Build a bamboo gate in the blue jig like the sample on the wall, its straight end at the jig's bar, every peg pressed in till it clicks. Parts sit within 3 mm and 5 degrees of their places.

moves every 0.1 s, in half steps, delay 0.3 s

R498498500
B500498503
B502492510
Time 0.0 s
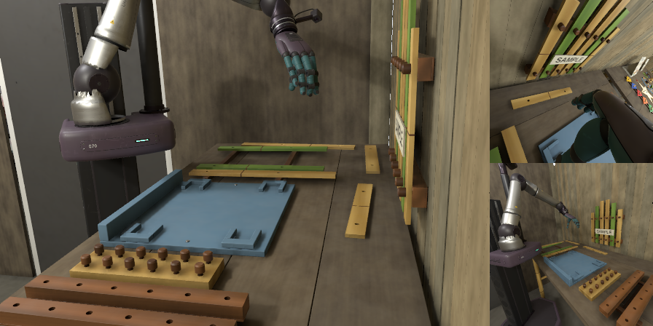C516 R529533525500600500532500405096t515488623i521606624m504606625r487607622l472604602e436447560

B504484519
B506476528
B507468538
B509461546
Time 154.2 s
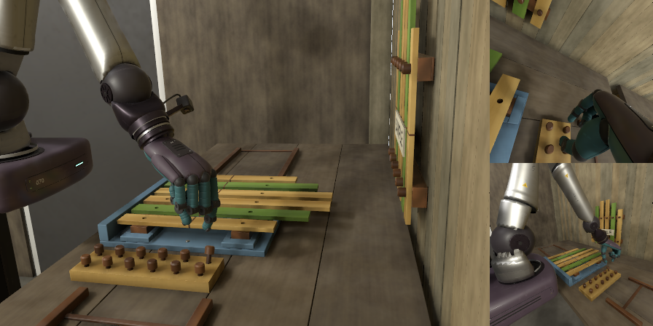C516 R472572419500600500580500440015t515526624i515568626m507544574r490540566l479539559e411444457

B495506500
B487516500
R496498502 B478528499
B470537499
B465542500
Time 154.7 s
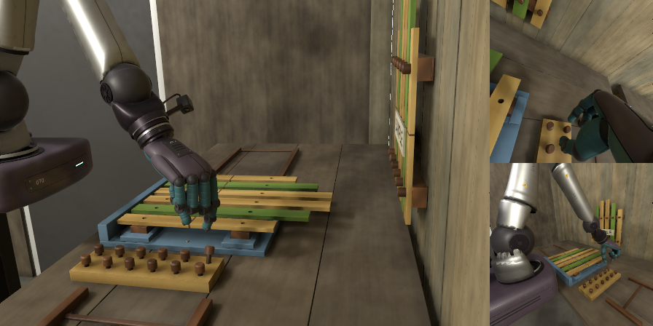C516 R472572420500600500580501440015t515526624i515568626m507544574r490540566l479539559e410444458

B464544500
B465543499
B468539499
B474532500
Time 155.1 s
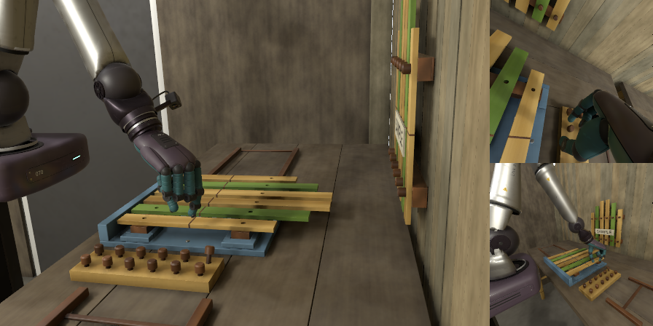C516 R464572434500600500580500440015t515526624i515568626m507544574r490540566l479539559e402444475

B483522500
B492510500
hold
hold
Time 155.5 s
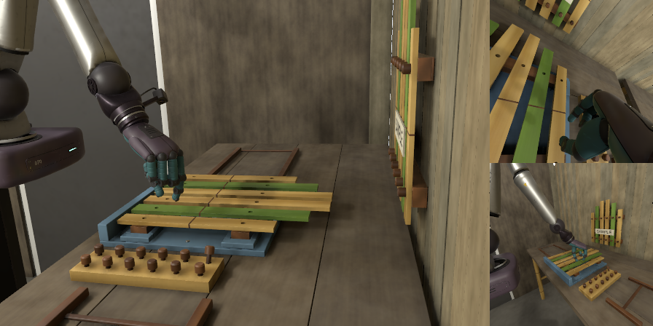C516 R454572458500600500580500440015t515526624i515568626m507544574r490540566l479539559e393444495

hold
hold
hold
hold
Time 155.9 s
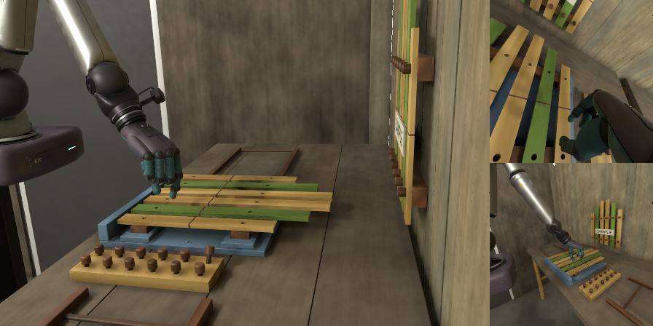C516 R452572460500600500580500440015t515526624i515568626m507544574r490540566l479539559e392444498

hold
Rt499498501i500503500m500500502
Rt499489502i500514502m499499514
Rt499476501i501526501m498515536
Rt500470499i505531499m496548547
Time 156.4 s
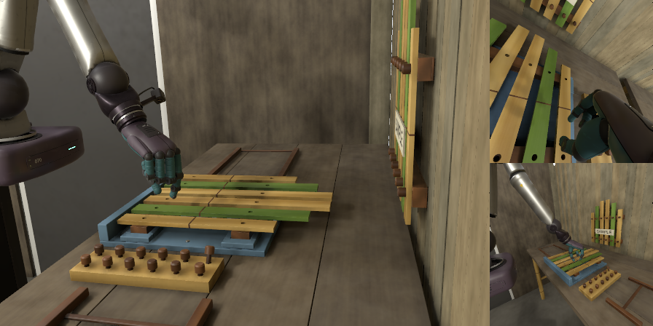C516 R453572460500600500580500440015t515526624i515568626m507544574r490540566l479539559e392444498

Rt501473497i505522497m498560536
Rt501483497i507513497m502541516
Rm503523501
Rm502509499
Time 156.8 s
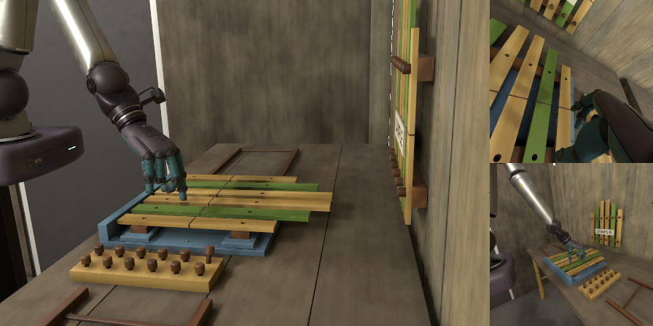C516 R453572460500600500580500440069t515500625i518597626m504570620r490540566l479539559e392444498

hold
hold
hold
hold
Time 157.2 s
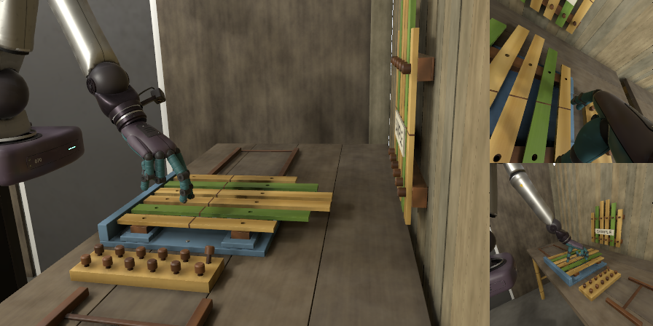C516 R453572460500600500580500440096t515488623i523605624m506604626r490540566l479539559e392444498

R500498496498500500500t500512501i500490501m500493499
R505498491t500517501i500484501m500488499
R510500483496500502500i500486501m500488500
R513500477494500503500t500513500i500488500m500487500
R515500472492498503500t499514500i500488500m500487500
R520498466490498503500t500515500i500489500m500488500
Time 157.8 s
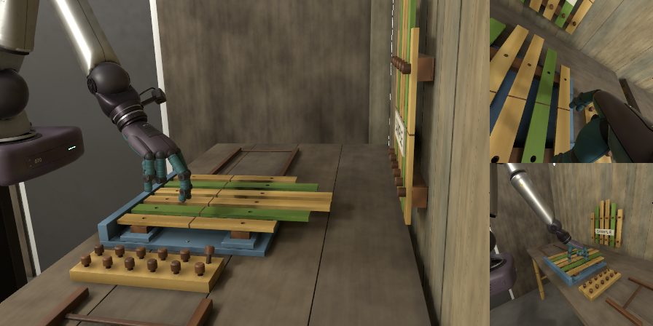C516 R453572459500600499580500440079t515501624i524593625m506597625r490540566l479539559e392444499

R525498459488498503500t500513500i500488500m500488500
R528498453485498504500t500510500i500488500m500488500
R530500447485498504500t500508500i500488500m500488500
R535498444483498506500t500503500i500494500m500490500
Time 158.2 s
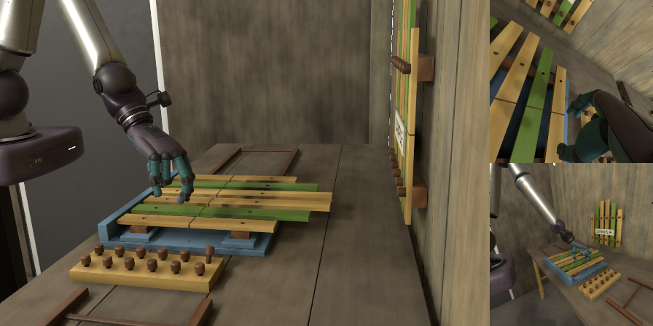C516 R456572454498600495580499441049t515517624i524579626m506582625r490540566l479539559e396446500

R535500440483500506500t500502500i500496500m500496500
R537498440483500506500t500503500m500497500
R535500440483500504500t500503499i500497499
R535500442483498504500t500502500i500499500
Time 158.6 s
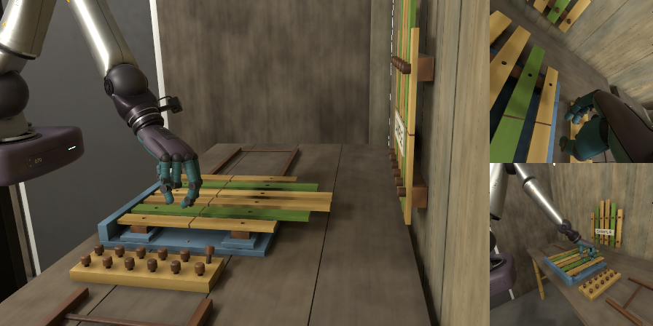C516 R461572446495599487581496441028t515525624i524567626m506569625r490540566l479539559e403449502

R533500445483498504500t500503499i500498499m500498499
R530500449483498504500t500498500i500501500m501500500
R527502455485500504500t500503500i500498500m500498500
R523504460488500503500t501508498i499497499m500496499r500500498l500501498
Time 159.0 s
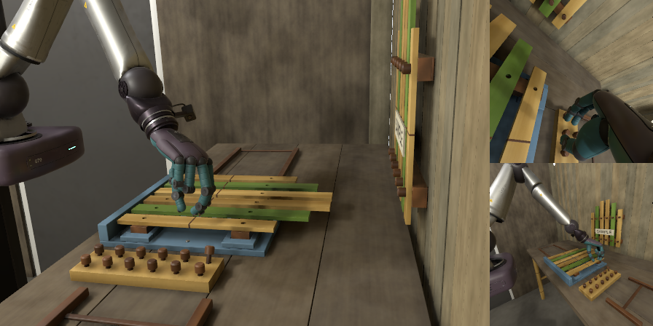C516 R468572435491597477582493442023t515528624i524565625m506566625r490540566l479539559e411455504

R518510466490500503500t501512497i499495498m500495498r500500497l501500497
R515514472492500501500t500497501i500503501m500501501r500500501l500500501
R510520479494500501500r500500502l500500502
R508522483r500500502l500500502
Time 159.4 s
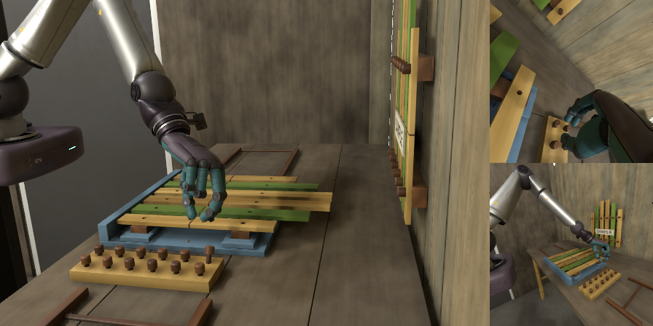C516 R473573427489594469582491443015t516533623i523562624m506563624r490540565l479539558e418461506

R503526488
R503526492498500500500m500501500
R500528498
R498528500
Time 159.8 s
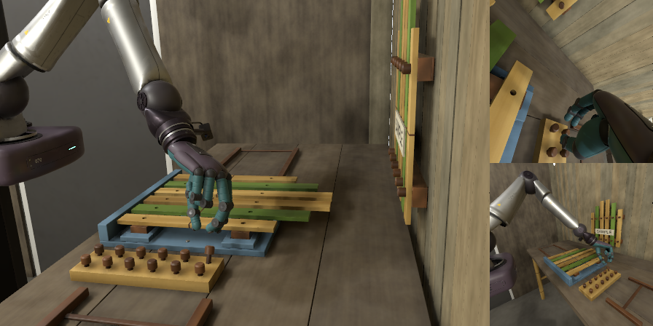C516 R475576423488593466582490444022t515528624i523566626m506565626r490540566l479539559e423465505

R498526500
R496524500
R498518500
R498512500
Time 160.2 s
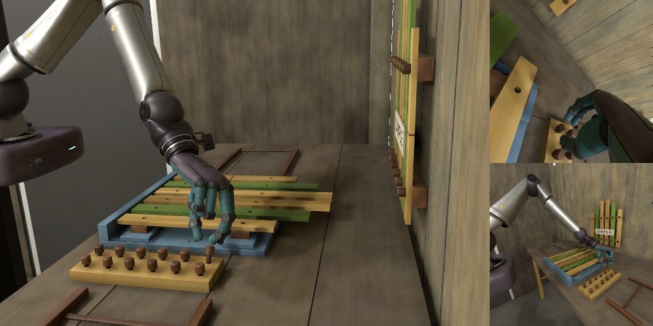C516 R475581423488593465582489444023t515528625i523566626m506566626r490540566l479539559e426468504

R498508500
hold
R498502500
hold
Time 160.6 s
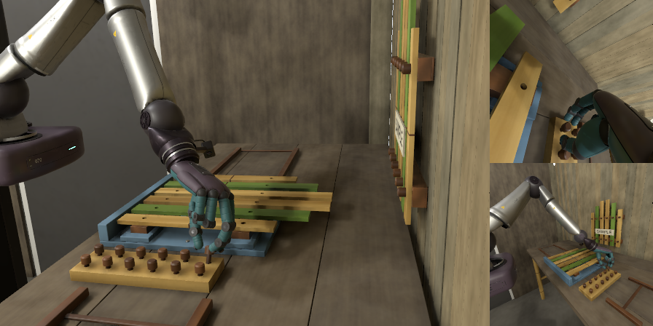C516 R475584423488593465582489444023t515528625i523566626m506566626r490540566l479539559e427470503

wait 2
Rt500506500i500493500m500495500
R498500498
Ri500493500m500494500
Rt500505500i500493500m500494500
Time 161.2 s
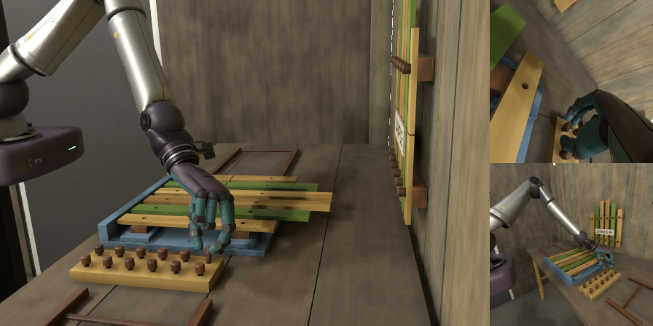C516 R475585423488593465582489444023t515528625i523566626m506566626r490540566l479539559e427471502

Rt500505500i500493500m500494500
Rt500500499i500492499m500500499
Rt500506498i499497498m500497498
Rt501511496i499496497m500495497r500501498l500500498
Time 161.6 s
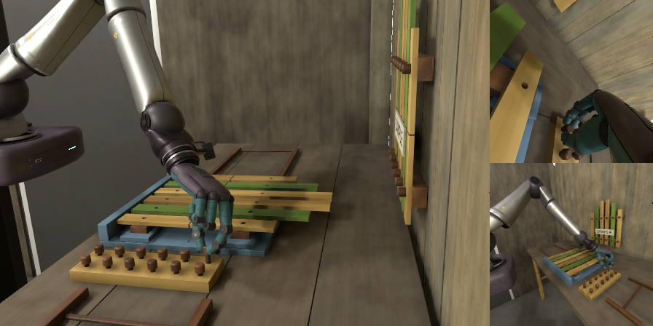C516 R475585423488593465582489444010t515533625i524557626m506559626r490540566l479539559e428471502

Ri499498498r500500497
Rl501500497
R500496502i499496499r500500497
R500490502r500500497l501501497
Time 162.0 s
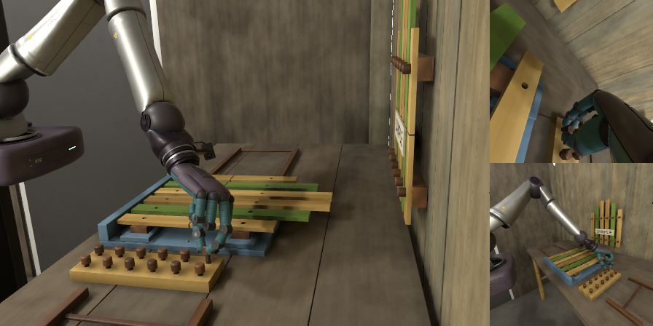C516 R475585423488593465582489444008t515534624i524555625m506559625r490540565l479539559e428471502

R500486504
R499484506t501510497r500500497l500500498
R501482506l500500498
R501480508i499495498m500494497r500501497l500500498
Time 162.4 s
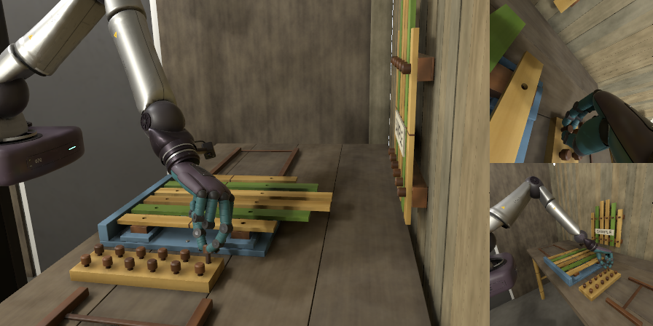C516 R475584423488593465582489444007t515535624i524555626m506559625r490540562l479539556e427471503

R499472506l500501498
R498462502t501511497
R496450498r499501499l500501499
R493440495l500501499
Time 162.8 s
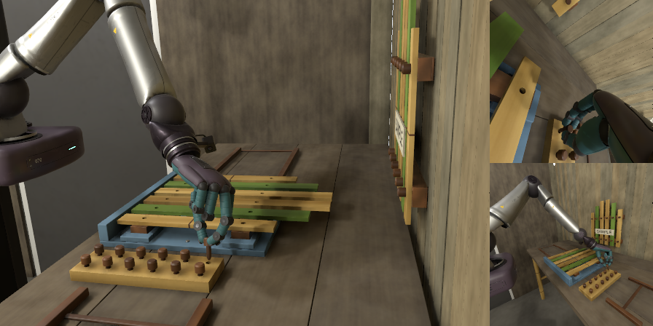C516 R476582424488593465582489444007t515535624i524555626m506559625r491540559l479540553e426469505

R484438502504498500500t501512496m499493497r499501499
R470448515506496499500r500501499l500501499
R456464531510496497500i498495498r500502499
R444480546515496496500
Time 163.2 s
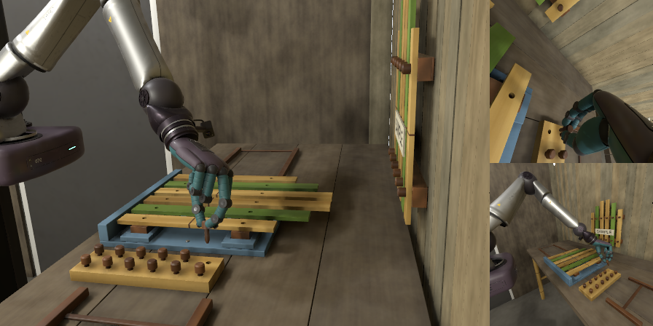C516 R475573424488593465582489444007t515535624i524555625m507559625r490541557l478541551e423466507

R434490563521494494500
R423496576525492493500t502512496i499494498
R412496584527490491500
R407496590527490491500
